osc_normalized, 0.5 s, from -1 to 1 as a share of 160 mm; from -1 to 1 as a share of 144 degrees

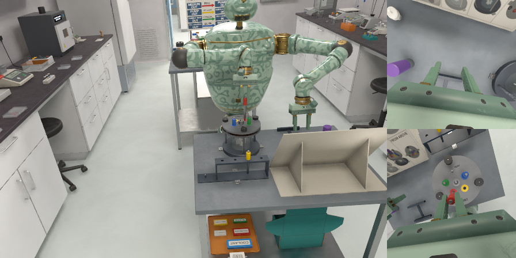R 425 -31 247, 29 -4 -96, -15 -99 -1, 16. L 485 230 109, 20 1 -98, 0 -100 -1, 50. Base. Camera 1685 -284 821, -87 0 -49, 4 100 -7

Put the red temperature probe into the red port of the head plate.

[0.001, -0.003, -0.056, 0.000, 0.000, 0.000, 1.00, 0.000, 0.000, 0.000, 0.000, 0.000, 0.000, 0.09, 0.000, 0.000, 0.000]
